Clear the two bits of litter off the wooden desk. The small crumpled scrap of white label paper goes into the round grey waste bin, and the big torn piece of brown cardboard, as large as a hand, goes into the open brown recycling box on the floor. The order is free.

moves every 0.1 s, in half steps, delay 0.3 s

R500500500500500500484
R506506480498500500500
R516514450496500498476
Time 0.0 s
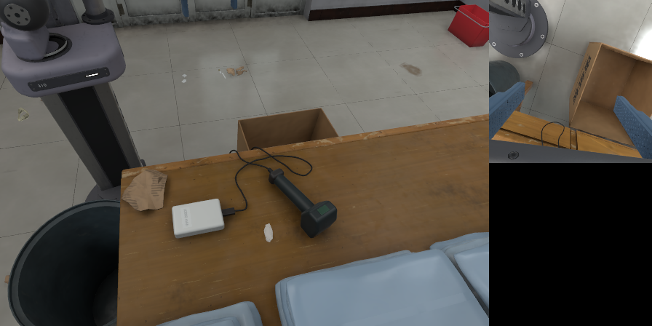C552 R483591448500600500591500542128e410512426

R523522422492500496500
R529526404490500494484
R531530398490500494500
R531532394488500496484
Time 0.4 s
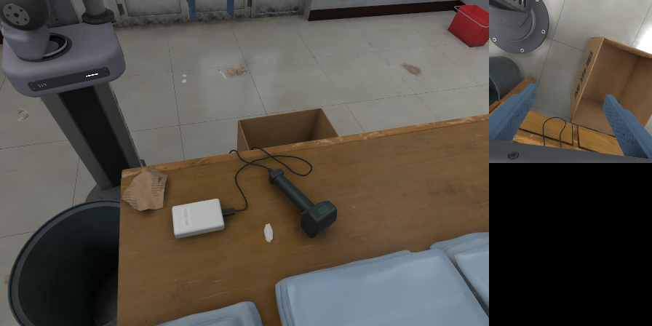C552 R485594438501600497591500542096e411512424

R531530394488500496500
R533530394488500494484
R531530396488500494500
R531530396488500494484
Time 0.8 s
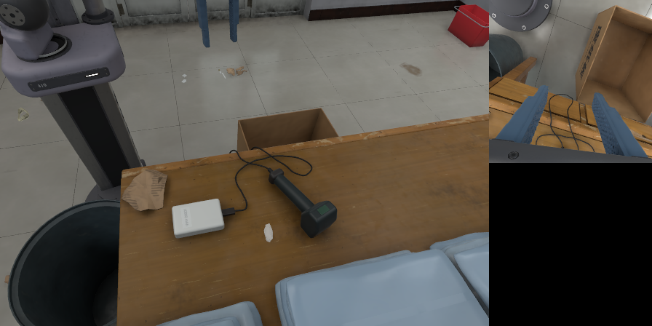C552 R493602412505599488591500542050e415514419

R533532396488500494500
R531532396488500494484
R531532396488500494500
R531530398490500494484
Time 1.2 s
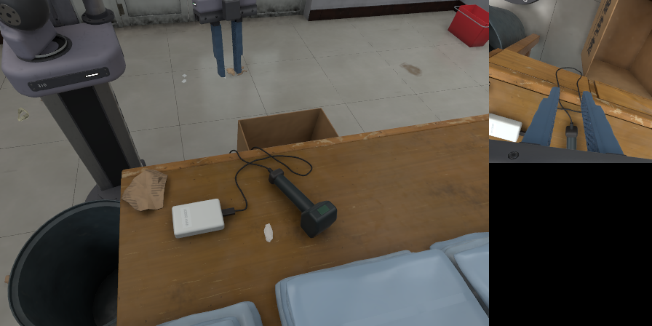C552 R499608393508598481591500542032e421517413

R531532396490500494500
R531534398488500494500
R531536398488498494500
R531536398488498494500
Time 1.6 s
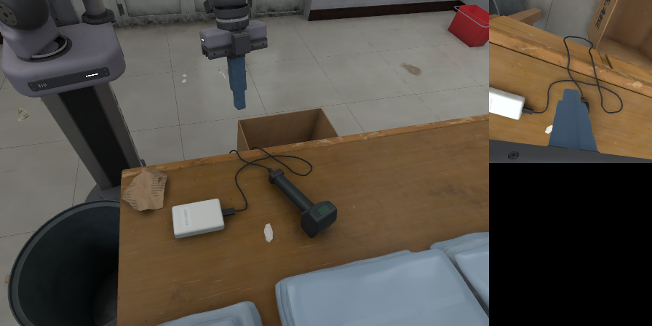C552 R506615370512596474591500542000e427523405

R531538398488500494500
R531538400488500494500
R531540400488500494500
R531544402488500494500
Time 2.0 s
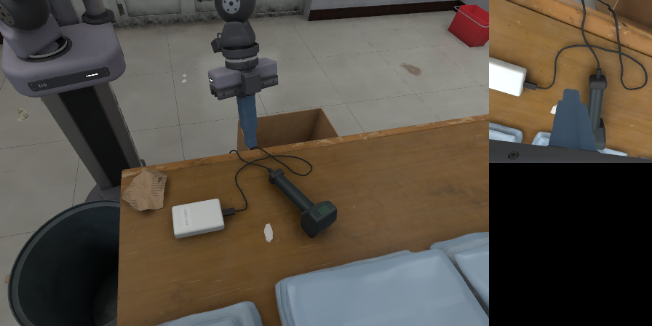C552 R513623347515593467591500542000e434533396

R529550404488500494500
R529554408488500494500
R525552422490500494500
R518544446492500494500
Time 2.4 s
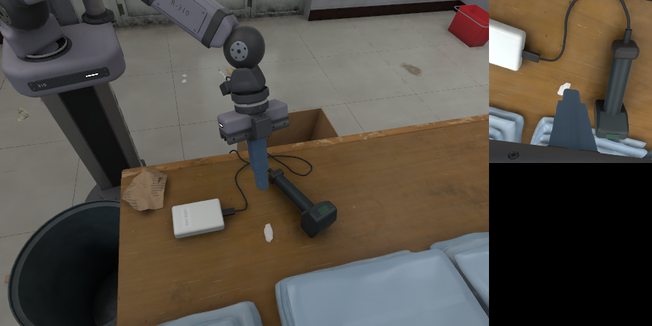C552 R519633326518589459591501542000e440549387

R512528470
hold
R502502498
hold
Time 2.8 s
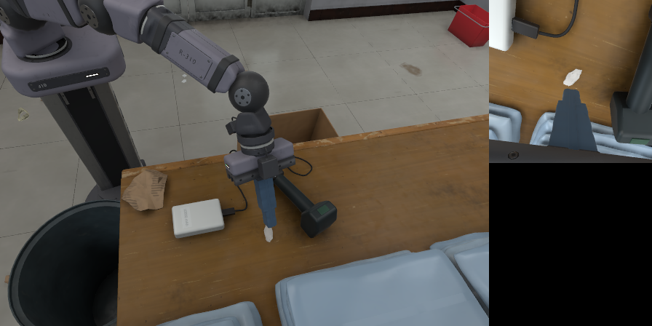C552 R523642313521587455591500542000e442564381

hold
R500504502
R500508504
R500510506
R500510506
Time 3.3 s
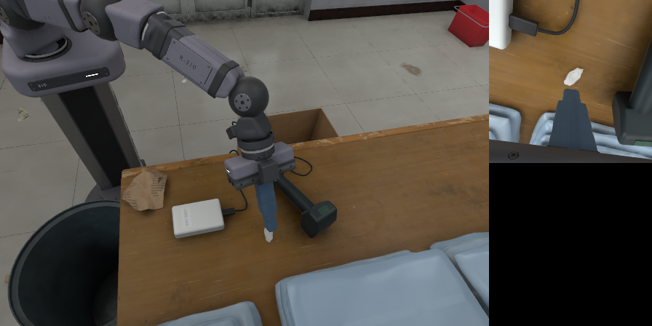C552 R523642313521586454591500542000e443565381

R498510504
R498510502
R500510500
R500512500
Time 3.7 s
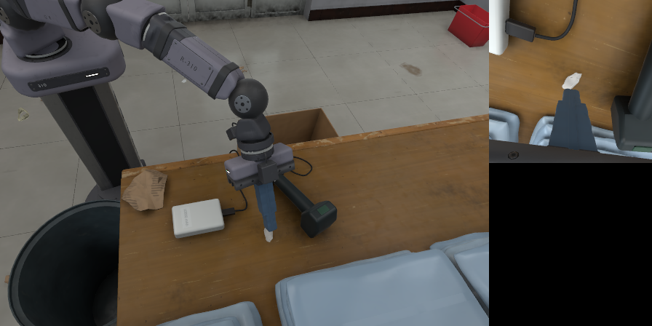C552 R523645314521586454591500542000e443564382

R500512500
R500512500
R500512500
R500510500
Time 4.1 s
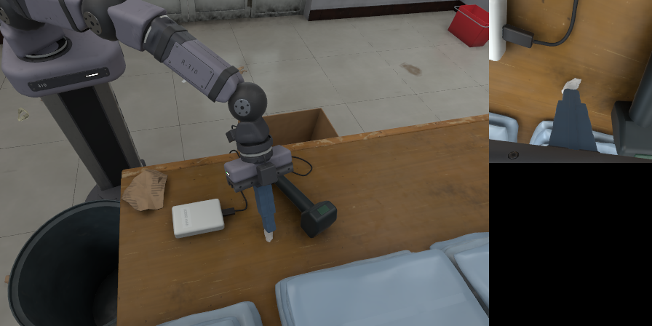C552 R523647314521586454591500542000e443565382

R500510500
R500514500
R500500500
hold
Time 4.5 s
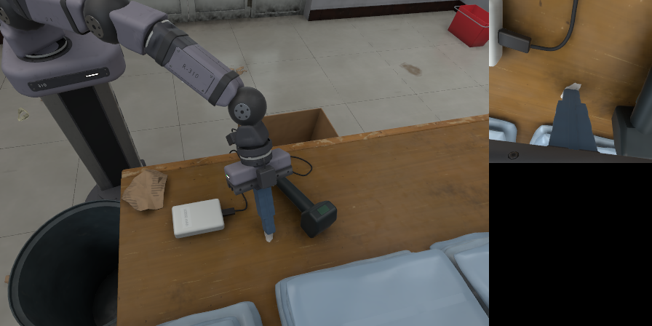C552 R523649314522586454591500542000e443566382

hold
hold
hold
hold
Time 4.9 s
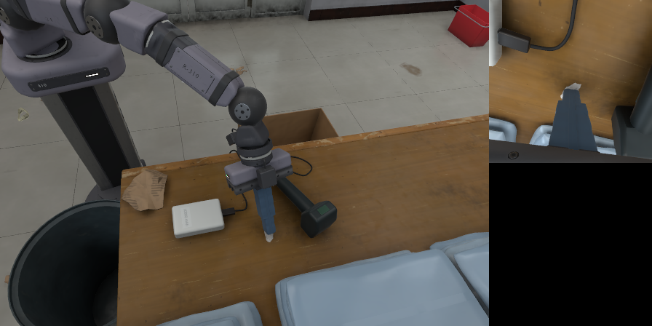C552 R523649314521586454591500542000e443567382

R500502500
hold
R496504508502500502500
R494504520506500504500
R492504532510500506500
R488504540514500506500
R486504546516500508500
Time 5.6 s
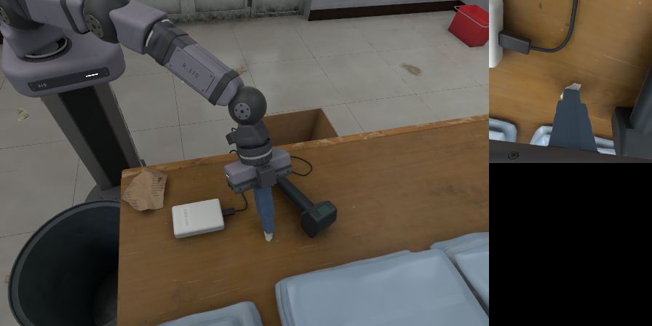C552 R522649316520587456591500542000e443566382

R488500548516500508500
R488502550516500508500
R488502550516500508500
R486502548516500508500
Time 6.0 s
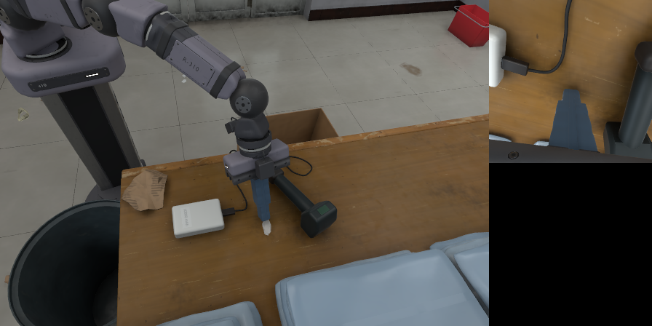C552 R520649325516593466591500542000e443563383

R486502548518500508500
R486502548518500508500
R486502548516500508500
R486502546516500508500
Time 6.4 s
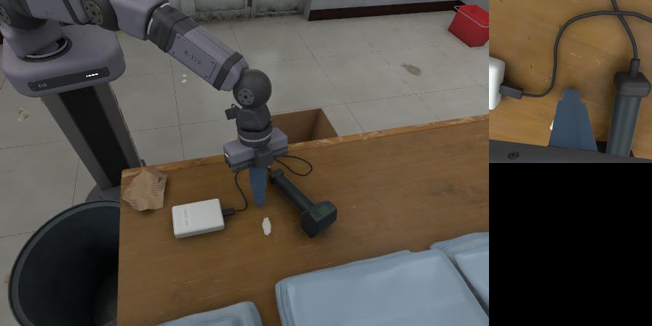C552 R517650336510597477591500542000e444561385

R488502544514500508500
R490502536512500506500
R494500528510500504500
R496494514
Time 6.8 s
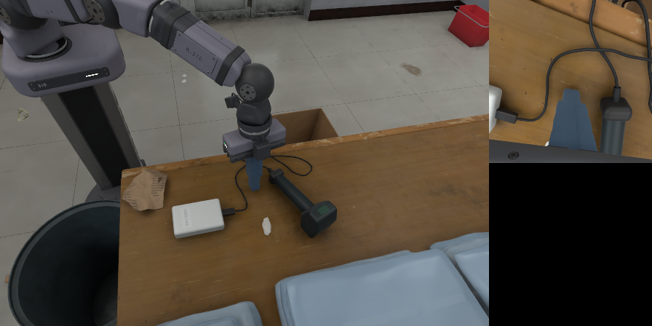C552 R514650346505599489591501542000e444561386

R498488504502504500533
R496486504504516500500
R494492506508530502500
R496496508510536504500
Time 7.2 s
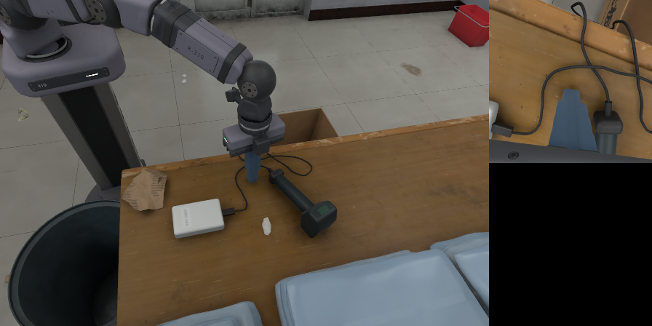C552 R513649350503600493591500541009e444560386

R496500508508534504500
R496500506504522502500
hold
hold
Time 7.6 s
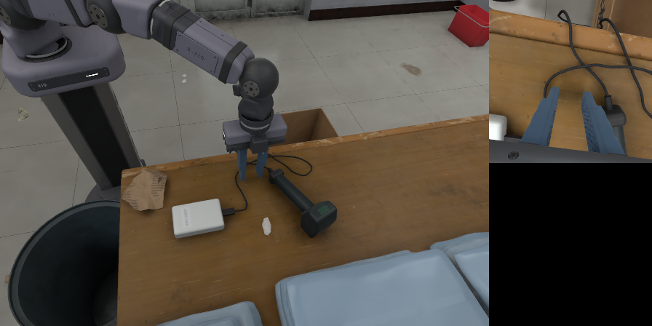C552 R512648352500600499599500517033e444565385

hold
R506486476488498498503
R514472452476498494500
R519470438470498492500
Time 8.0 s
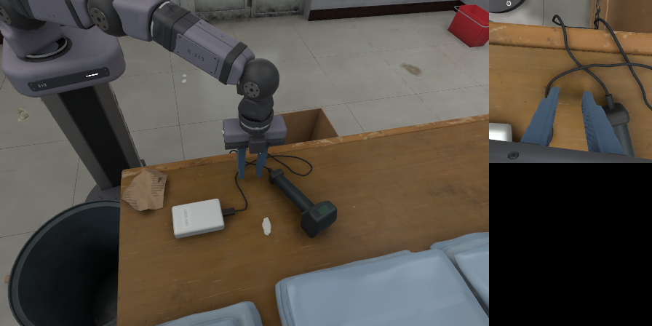C552 R512648352500600499599500515033e444564385

R519480428466498494500
R521490420462498494500
R523498420462498492500
R523504422464496492500
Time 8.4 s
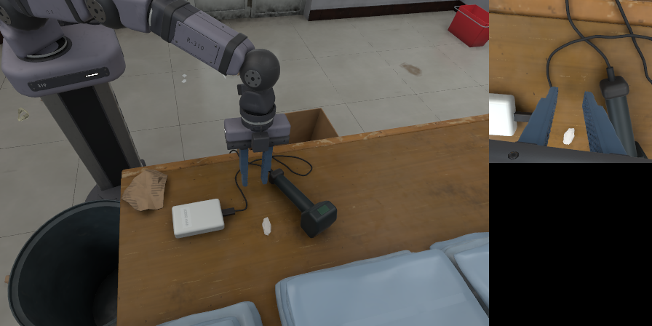C552 R515642339504598479599500517036e444561386

R521512426464496494500
R517518440470498494500
R512520460478498494500
R506512480486500496500
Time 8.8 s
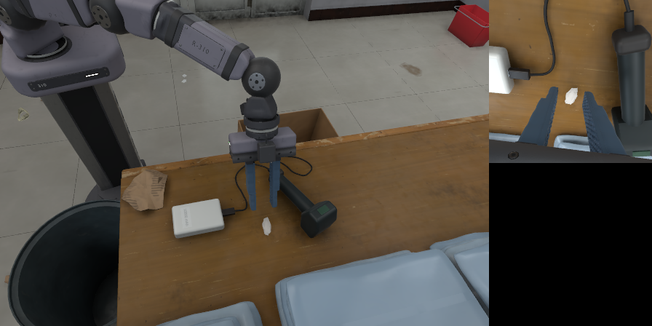C552 R520643322509588453598500519036e445566386

R502506494
hold
hold
R500500500
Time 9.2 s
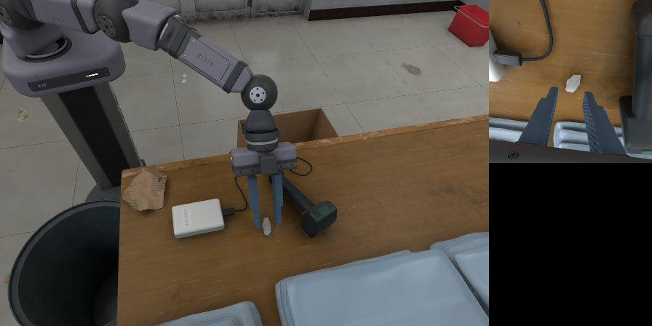C552 R522646317512582444598499519036e446569387

R500504500500500502500
R500510500
R500514500
R500512500
R500510498
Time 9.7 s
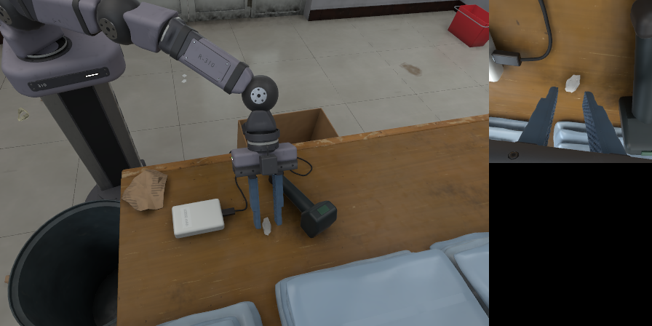C552 R522647317511582444598500519036e446571387

R500512500
R500512500
R500512500
R500500500
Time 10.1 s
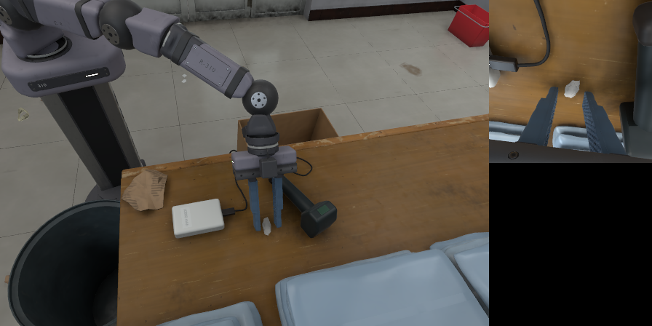C552 R522649317511582444598500519036e446573387

hold
hold
hold
hold
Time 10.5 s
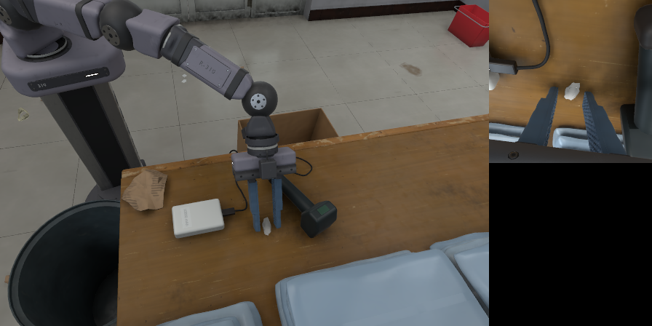C552 R522650317511582444598500519036e446573387

hold
R500502500
R500504500500500500497
R500506500
R500506500500500500497
hold
R500506500500500502497
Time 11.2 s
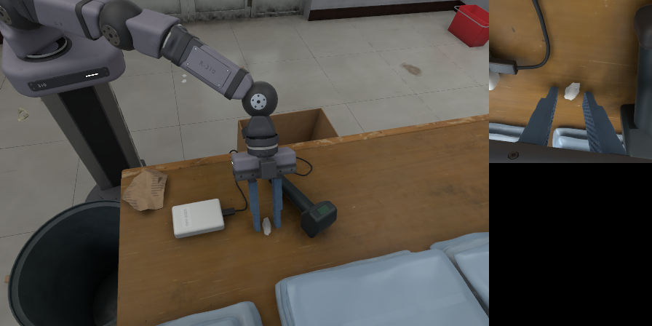C552 R522650317511582444598500519033e446573387

hold
R498506498500500500497
hold
R496506498502502500497
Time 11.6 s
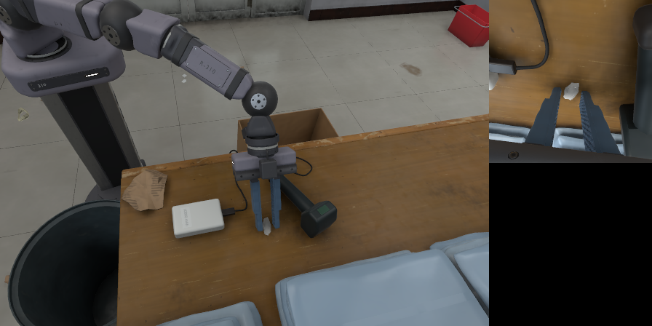C552 R522650317511582444598500519027e447574387

hold
R498506500500500502497
hold
R500506500500500500497
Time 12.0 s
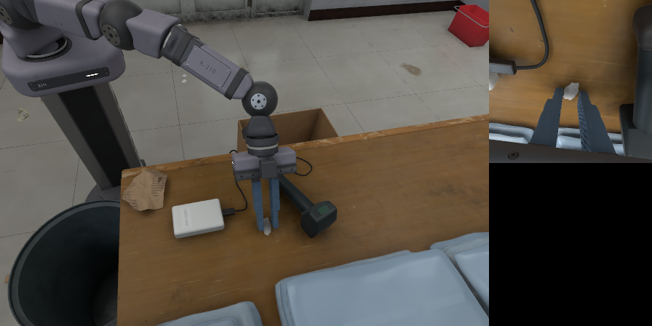C552 R522650317511582444598500519021e446573387

hold
R498506500502500502497
hold
R500506498500500500497
